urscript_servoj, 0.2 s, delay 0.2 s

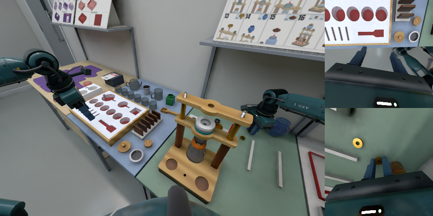R joints 88 45 -110 58 -80 71 -85, 566 -400 797, 1 0 -100, 99 10 0, 20. L joints 115 73 -109 108 -79 81 -10, 443 339 963, 14 -15 -98, -69 -72 1, 68. Torso joints 338. Base. Head 6 39. Camera 115 9 1277, 77 8 -63, 10 -99 0
servoj([1.5330, 0.7888, -1.9125, 1.0110, -1.3961, 1.2413, -1.4759]) # right
rq_move(210) # right
servoj([2.0028, 1.2687, -1.9077, 1.8766, -1.3842, 1.4050, -0.1761]) # left
rq_move(98) # left
set_torso([0.338])
set_base([0.000, 0.000, 0.0000])
set_head([0.1039, 0.6823])

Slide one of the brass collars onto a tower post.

servoj([1.6565, 0.8904, -1.9037, 1.1774, -1.4214, 1.3417, -1.3821]) # right
rq_move(228) # right
servoj([2.0034, 1.2688, -1.9075, 1.8778, -1.3844, 1.4055, -0.1751]) # left
set_base([0.000, 0.000, -0.0002])
